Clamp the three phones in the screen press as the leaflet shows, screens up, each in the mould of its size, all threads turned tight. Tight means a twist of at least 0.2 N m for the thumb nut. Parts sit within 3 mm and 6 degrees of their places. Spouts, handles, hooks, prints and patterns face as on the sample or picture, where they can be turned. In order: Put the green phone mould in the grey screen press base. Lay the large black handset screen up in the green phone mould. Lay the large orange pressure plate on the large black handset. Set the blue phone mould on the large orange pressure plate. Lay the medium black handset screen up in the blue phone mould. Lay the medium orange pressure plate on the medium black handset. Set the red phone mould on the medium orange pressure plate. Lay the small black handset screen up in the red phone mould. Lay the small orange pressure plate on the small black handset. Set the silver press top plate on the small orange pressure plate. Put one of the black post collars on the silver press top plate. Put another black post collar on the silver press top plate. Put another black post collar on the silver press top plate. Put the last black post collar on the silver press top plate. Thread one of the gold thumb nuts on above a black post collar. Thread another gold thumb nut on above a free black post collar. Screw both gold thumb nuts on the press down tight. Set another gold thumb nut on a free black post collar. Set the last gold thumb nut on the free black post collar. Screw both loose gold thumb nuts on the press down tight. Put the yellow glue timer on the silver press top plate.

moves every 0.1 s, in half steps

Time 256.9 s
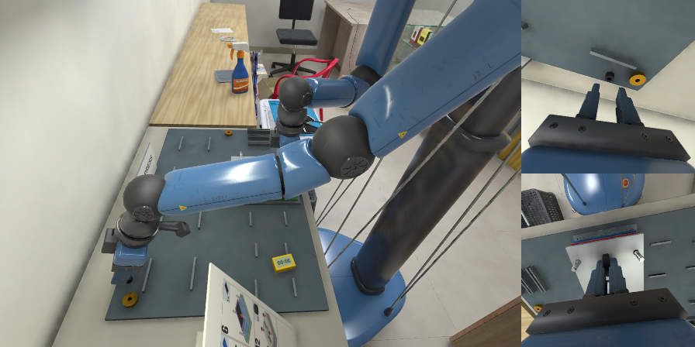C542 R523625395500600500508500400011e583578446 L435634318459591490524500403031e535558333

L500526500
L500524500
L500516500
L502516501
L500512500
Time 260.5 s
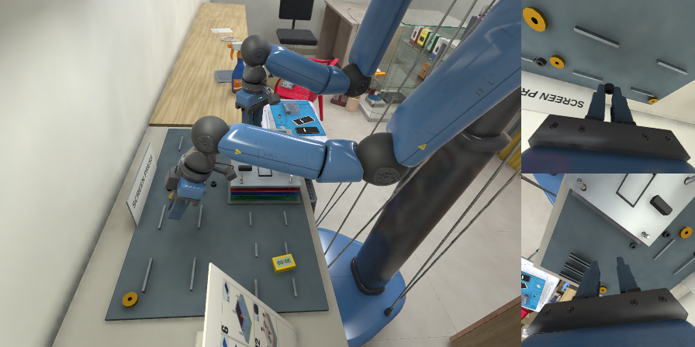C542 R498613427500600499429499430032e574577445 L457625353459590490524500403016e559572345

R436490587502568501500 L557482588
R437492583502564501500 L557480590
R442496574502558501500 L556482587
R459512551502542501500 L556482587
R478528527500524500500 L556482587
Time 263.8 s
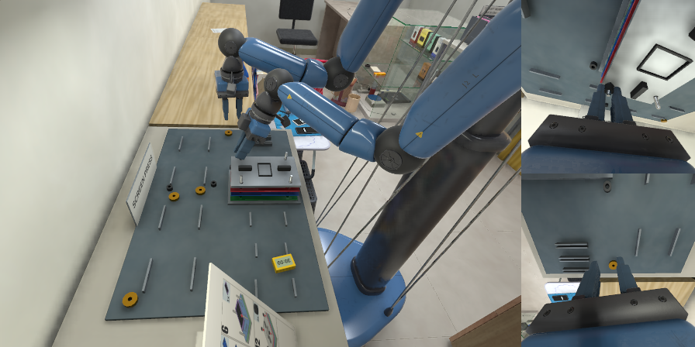C542 R483616447500600500403500476032e561575448 L491623405459591490524500403016e574575357

L503508499
L502502501
hold
hold
L500500500501500498510
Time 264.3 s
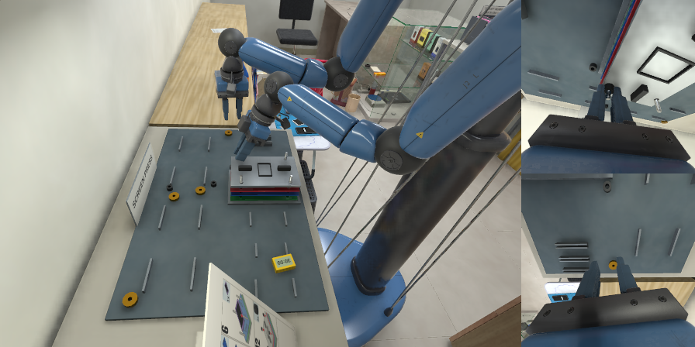C542 R483616447500600500403500476032e561575448 L491624405459591490524500403016e574575357

L500500500501500498508
hold
hold
L500486500
L500460500
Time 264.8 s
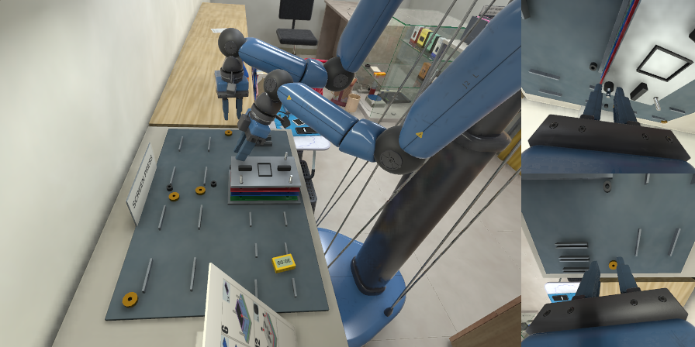C542 R483616447500600500403500476032e561575448 L491621405459591490524500403024e574575357

L501446494500498500500
L500450482501496498500
R502504487 L495462460503492495500
R502512468500496500500 L491474431505486489500
R502520445500492500500 L491486409507480486518
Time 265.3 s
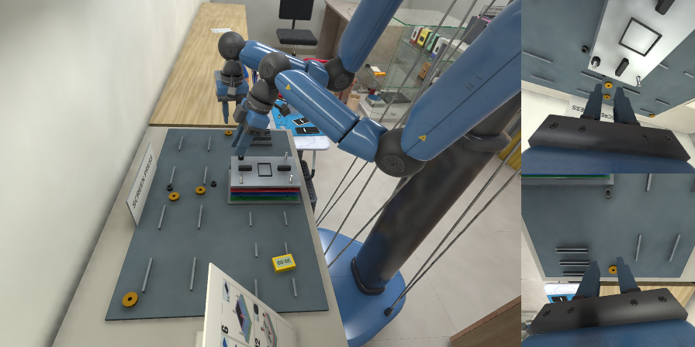C542 R483618442500600500404500474032e561575447 L489610393466593490532502405024e573575354

R503526426500490500500 L490494402508478484500
R505530416500488500500 L490498402508478484500
R503530415500488500500 L490498402510480485500
R503530421500488500500 L489500404508480484500
R504528428499490502500 L489502404508478484500
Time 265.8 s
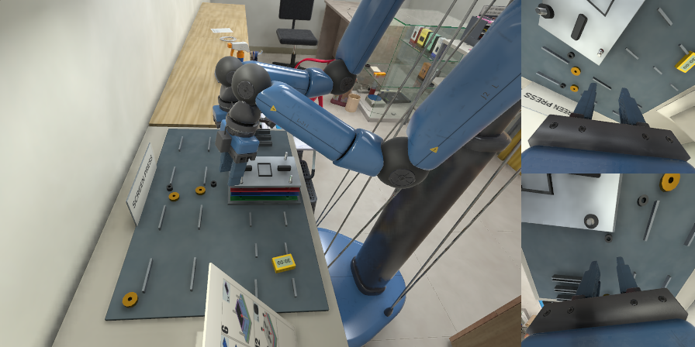C542 R484627420500600501407500463032e561574442 L487610366483598493551503414042e571575347

R503530444499492502500 L491504404508478484500
R502538468 L491504404508480484500
R501534485498498499500 L491502409507480486500
R500518496498498499500 L490502415506480487500
R500504500 L494512435505486489500
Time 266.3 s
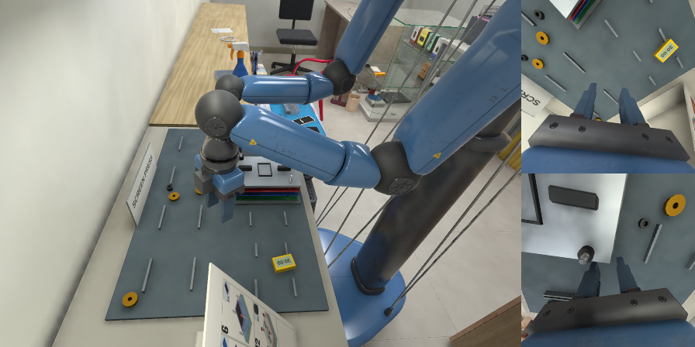C542 R484634413500600500408500460032e560574439 L484612341497600499567501426042e564573341

L497526461502492492500
L498528481500496496500
L499516493
L500504500
hold
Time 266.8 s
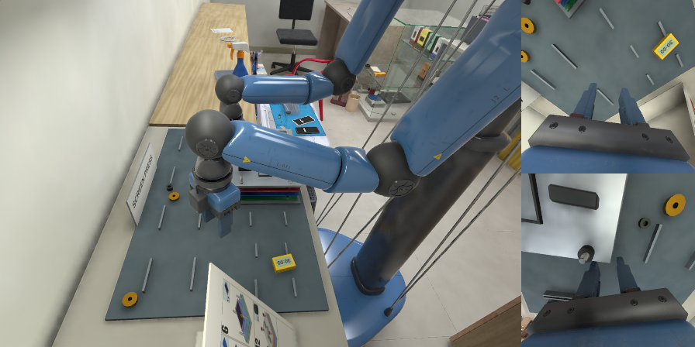C542 R484634413500600500408500460032e560574439 L484616337500600500569500427042e562573339

hold
hold
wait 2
R504512500
R508524502
R506524501
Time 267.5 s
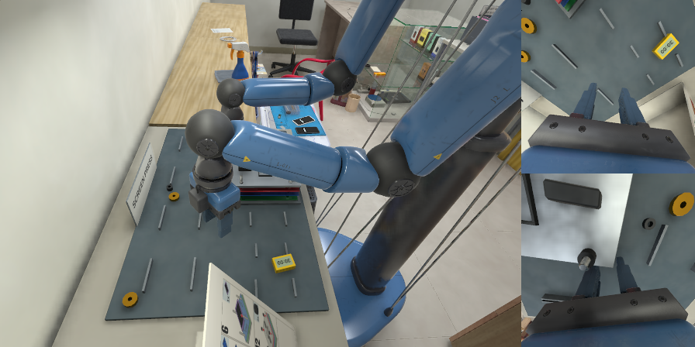C542 R485638414500600500408500460032e560574440 L484616337500600500569500427042e562573339

R502518501
R500516500
R500514500
R500508500
hold
